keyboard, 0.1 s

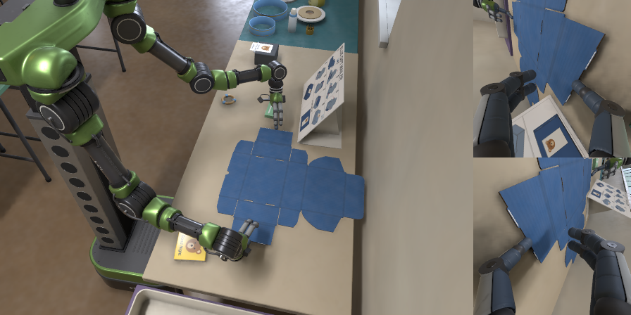R 38 1191 682, 41 52 75, 25 -85 46, 56, tips 0 -41 146, 12 33 146, -12 33 146. L 170 1191 1232, 2 52 -85, -1 85 52, 56, tips 0 40 146, 12 -33 147, -12 -33 147. Base. Camera 1243, -1 75 66, 100 1 0

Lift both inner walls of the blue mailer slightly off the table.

R> a6 f1 s5 x16 thumb 0 1 -1 L> a6 s6 x15 thumb 0 -1 0
